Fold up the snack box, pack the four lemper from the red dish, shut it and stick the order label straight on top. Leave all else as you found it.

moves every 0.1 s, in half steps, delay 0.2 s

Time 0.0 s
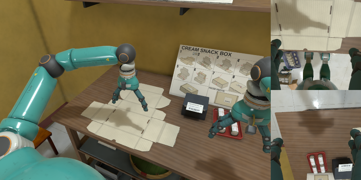C537 R571611333500600501410500545126t500425646i512574647m488574647e564565259 L487625394500600501589500455126t500575645i512426647m488426647e414580401

hold
R500496500 L500496500
R500486500e488476498 L500484500e503500503
R499470497e480454496 L501470498e503492503
R499458497e478440495 L498458499e504480499
R499450497503500499500e476436497 L498448499503500499500e503470497
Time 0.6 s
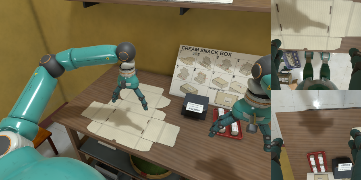C537 R571609333500600501410500544126t500425646i512574647m488574647e563563259 L487622394500600501589500455126t500575645i512426647m488426647e414580401

R500442500e475434499 L500442500e504464493
R500448500e479438500 L501448498e502462492
R500454500e481440500 L500456500e500460492
R501456498e482442498 L500458500e499460491
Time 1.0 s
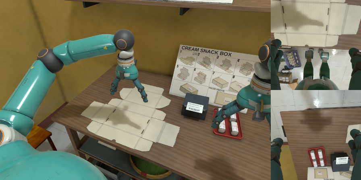C537 R571597332501600502410500544126t500425646i512574647m488574647e557550258 L487610394501600502589500455126t500575645i512426647m488426647e415574400

R499454497e482442498 L501454498e499458489
R499456497502500501500e482440498 L499454497502500501500e500456487
R501454498e477436499 L498452499e497454484
R501454498e477436501 L500454500e497454484
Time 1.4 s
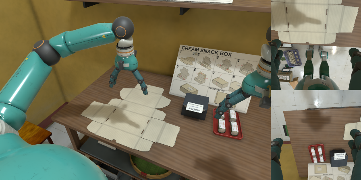C537 R570587332501600502410500544126t500425646i512574647m488574647e553537258 L487601393501600502589500455126t500575645i512426647m488426647e415565398

R499456497e476438503 L500458500501500498500e495454482
R500460500501500498500e478442504 L500462500e496456480
R500462500e486450504 L500462500500500500500e497458476
R499466502500500500500e497460503 L502466501e500460473
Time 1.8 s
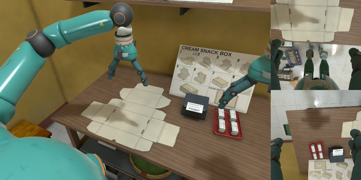C537 R570577331501600503410500544126t500425646i512574647m488574647e548524258 L487591393502600503589500455126t500575645i512426647m488426647e415555395

R503476503499500502500e500468506 L501478503497500501500e499466468
R505494506497500501500e501480511 L503496503e501482475
R504508508497500501500e503494511 L503510505497500501500
Re506504508
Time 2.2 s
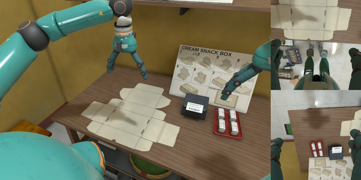C537 R571571332501600502410500544126t500425646i512574647m488574647e547514259 L487584393501600502589500455126t500575645i512426647m488426647e415547389

hold
hold
L499494497
B500501500
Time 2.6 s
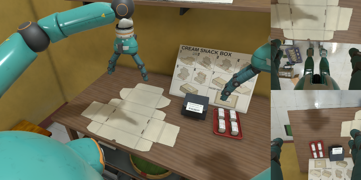C537 R571573333500600500410500544126t500425646i512574647m488574647e547514262 L487586394500600501589500455126t500575645i512426647m488426647e415547387

B500506501
B499514503
R496496501 B499522504
B499527505
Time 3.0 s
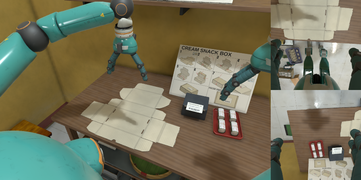C537 R570573333500600501410500544126t500425646i512574647m488574647e546514262 L486586395500600501590501455126t500575645i512426647m488426647e414547388

B499529505
B499527505
B499522504
B499514503
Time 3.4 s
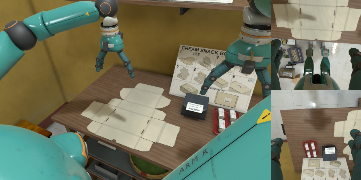C537 R558572340500600501410500543126t500425646i512574647m488574647e537514267 L473586400500600501590500457126t500575645i512426647m488426647e403547392

L503498497500500500500
hold
hold
hold
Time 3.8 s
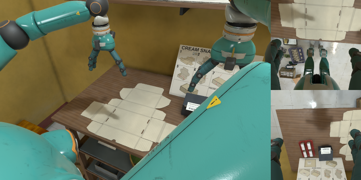C537 R552572343501600501409500542126t500425646i512574647m488574647e531514271 L467586402501600501590500457126t500575645i512426647m488426647e395547394

hold
hold
L500498500
hold
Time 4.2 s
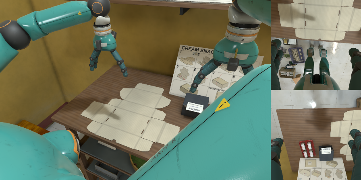C537 R553572343500600501409500542126t500425646i512574647m488574647e531514271 L468586402500600501590500457126t500575645i512426647m488426647e396547394

hold
hold
L500500500
R500500500 L503502499
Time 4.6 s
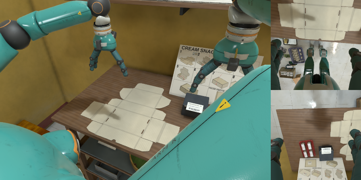C537 R553572343500600501409500542126t500425646i512574647m488574647e531514271 L468586402500600501590500457126t500575645i512426647m488426647e396547394

L506504495497502497500
L509506492494506494500
L514508488493508489500e495504503
L520510483492508487500e492504504
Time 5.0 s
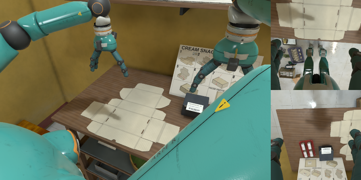C537 R553572343500600501409500542126t500425646i512574647m488574647e531514271 L469587402502600499590498456126t500575645i512426647m488426647e396547394

L524512478488510484500e492510506
L529516475485512481500e492516506
L534510471482514476500e490514505
L536508465481514473500e489518507
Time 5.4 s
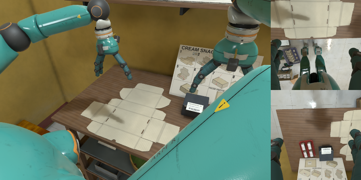C537 R553573343500600501409500542126t500425646i512574647m488574647e531514271 L474589397512599492586486451126t500575645i512426647m488426647e395549395

L539510462480514471500e488522511
L542502459477514466500e486522510
L545498457476514463500e484526510
L547488458475510459500e483526507
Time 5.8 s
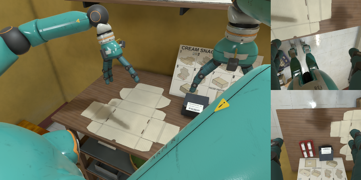C537 R553572343500600501409500542126t500425646i512574647m488574647e531514271 L483591390530592476575462445126t500575645i512426647m488426647e393552396

L546484460474508456500e481528509
L545474464474504454500e479530508
L543472469473500454500e478534510
L543462478473496452500e477534507
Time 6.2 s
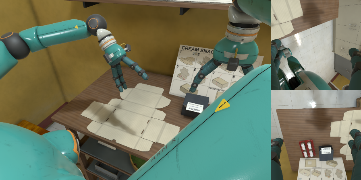C537 R553572343500600501409500542126t500425646i512574647m488574647e531514271 L493588380553574458554432450126t500575645i512426647m488426647e389558398

L539458489473490452500e477536507
L535452502473482452500e473534506
L531456516474476454500e473538506
L527458529476472457500e476538503
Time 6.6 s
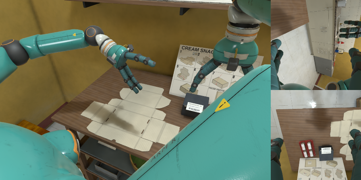C537 R553572343500600501409500542126t500425646i512574647m488574647e531514271 L503579376576542450528410467126t500575645i512426647m488426647e385564400

L523466541475466461500e479538502
L518478550475460467500e479538502
L512494556474458475500e483542501
L509508559474456483500
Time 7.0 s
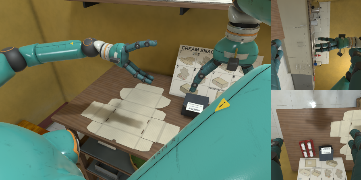C537 R553572343500600501409500542126t500425646i512574647m488574647e531514271 L509569383593507464503401488126t500575645i512426647m488426647e380572400

L505524558474454490500
L503546551471454497500e495540496
L498564546471454506500e500542494
L493582537473454513500e504538495
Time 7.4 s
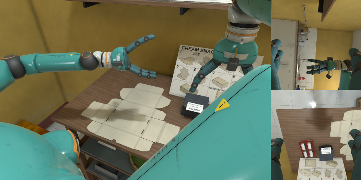C537 R553572343500600501409500542126t500425646i512574647m488574647e531514271 L510572396600493496493400506126t500575645i512426647m488426647e377579400

L485592527473456519500e506534494
L478606518473460525500e506534494
L467610513475462534500e506528494
L451620508475462540500e504524495
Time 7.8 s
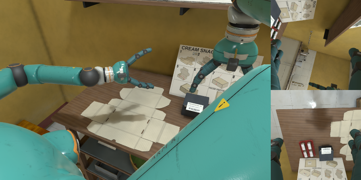C537 R553572343500600501409500542126t500425646i512574647m488574647e531514271 L508591404596505529498403525126t500575645i512426647m488426647e378588399

L435620507473464546500e499514497
L417614510473466552500e492502500
L406600513474472555500e487490502
L403576514476478551500e481478507
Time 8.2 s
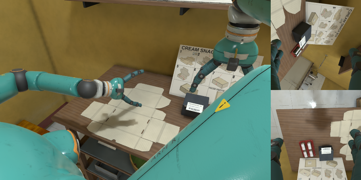C537 R553572343500600501409500542126t500425646i512574647m488574647e531514271 L496617407578540548516413546126t500575645i512426647m488426647e378593398

L405552514475480547500e479470508
L410534514477484541500
L416518514479486535500
L422510509478488531500
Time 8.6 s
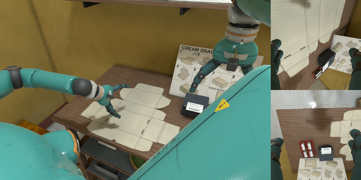C537 R553572343500600501409500542126t500425646i512574647m488574647e531514271 L475633409550572548536432565126t500575645i512426647m488426647e374590399

L429502505479488527500
L434496503480490525500e478462504
L440492498479492521500e479462502
L445490495480492517500e479468500
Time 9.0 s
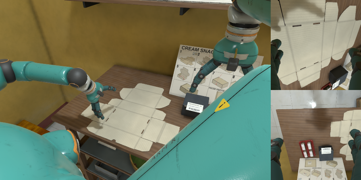C537 R553572343500600501409500542126t500425646i512574647m488574647e531514271 L458635410529588539542452577126t500575645i512426647m488426647e368583400

L452488493483494516500e482474498
L459488491483496514500e484478499
L463488491486496512500e485480500
L469490490486496510500e488484498
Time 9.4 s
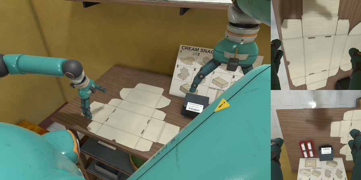C537 R553572343500600501409500542126t500425646i512574647m488574647e531514271 L446633409516595527543469585126t500575645i512426647m488426647e363576400

L475488492489496507500e490486499
L481490494492498506500e490488499
L485496493492498504500e494492500
L490494497495498503500
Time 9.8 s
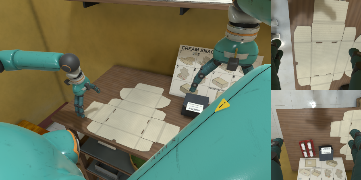C537 R553572343500600501409500542126t500425646i512574647m488574647e531514271 L440631407509598519542479588126t500575645i512426647m488426647e360573399

hold
L498500499
hold
hold
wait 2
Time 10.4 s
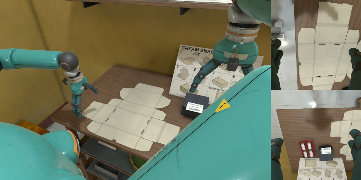C537 R553572343500600501409500542126t500425646i512574647m488574647e531514271 L438630406508598516542483589126t500575645i512426647m488426647e359571399

R502500501503498503500
R502500501509496505500e504502487
R504500499513496506500
R506498500518494510500e511506472
R507496504523492513500
R506496506529492513500e517514459
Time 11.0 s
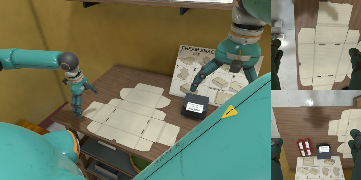C537 R554572343497600506409495540126t500425646i512574647m488574647e532515268 L438631406508598516542483589126t500575645i512426647m488426647e359572399

R508500509533490515500e518518455
R507496511537488516500e523526453
R506494514543488518500e527534448
R507496519547488517500e529542448
